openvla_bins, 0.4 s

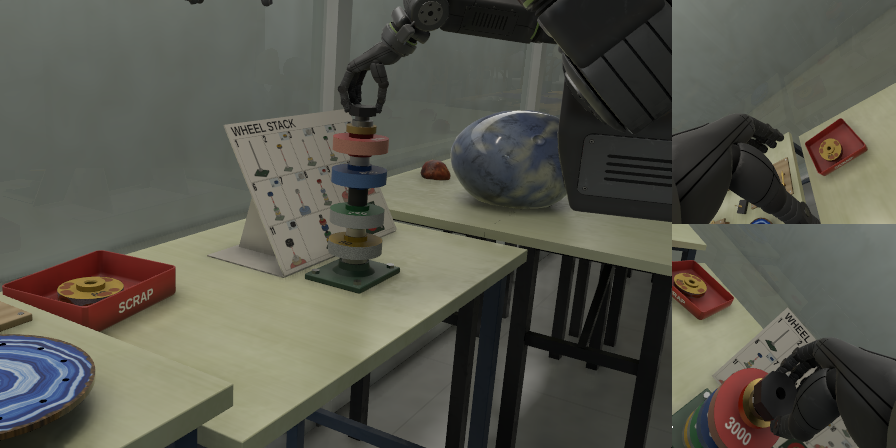R 48 -207 1314, -5 96 26, -92 -15 37, 37, tips 2 16 103, 21 65 105, 4 66 105, -10 57 101, -23 63 92. L -138 -299 979, -5 96 26, 95 13 -29, 81, tips 13 10 103, 18 -89 104, 3 -90 105, -11 -90 102, -24 -88 86. Base. Camera 1207, 5 -96 -27

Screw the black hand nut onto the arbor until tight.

128 128 128 129 128 128 77 116 113 132 130 137 130 128 132 130 128 129 129 128 128 128 128 128 128 128 128 128 255 128 128 128 128 128 128 128 128 128 128 128 128 128 128 128 128 128 128
